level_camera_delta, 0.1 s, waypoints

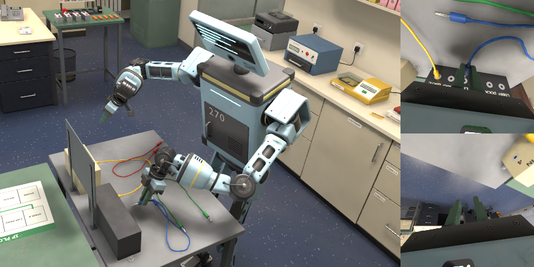R -332 1017 1618, -49 86 16, -28 1 -96, 29. L -100 1122 1201, -34 92 -19, 50 0 -87, 12. Base. Camera 1196, 6 54 84, 99 -11 0

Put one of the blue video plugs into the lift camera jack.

R500500500 L496502497500495500488 B500500500
